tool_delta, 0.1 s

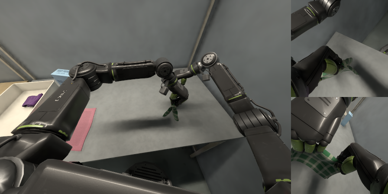R 177 415 438, -9 100 3, -97 -9 23, 1, tips 16 31 123, 21 46 124, 3 47 125, -12 47 122, -27 49 109. L 157 415 310, -5 100 3, -97 -6 22, 0, tips 14 -36 125, 21 -50 126, 2 -50 126, -13 -48 122, -27 -49 109. Base. Head 10 49. Camera 1415, 0 75 66, 100 0 0

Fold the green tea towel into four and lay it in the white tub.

R499545491497499506499t505542478i496477487m502488493r500500500l500500500 L499552490498499507500t508454474i497527486m504514492r500500500l500500500 B500500500 E499500
